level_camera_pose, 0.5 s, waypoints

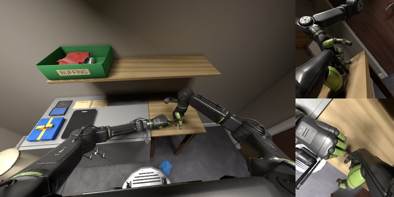R 193 588 290, 8 66 -75, -10 75 65, 33, tips 15 13 124, 15 80 126, 7 43 74, -10 40 66, -21 39 59. L 154 628 317, 72 67 17, -66 74 -13, 0, tips 21 -44 80, 18 -47 124, 6 -43 74, -10 -40 66, -22 -38 60. Base. Camera 1440, 0 75 67, 100 0 0
R548647322508566425490575565033t500500500i500500500m500500500r500500500l500500500 L539657329572567517434574487000t500500500i500500500m500500500r500500500l500500500 B500500500

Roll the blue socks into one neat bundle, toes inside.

R549644322505569428489572569037t500497500i500502500 L536654329t500499501i500499500
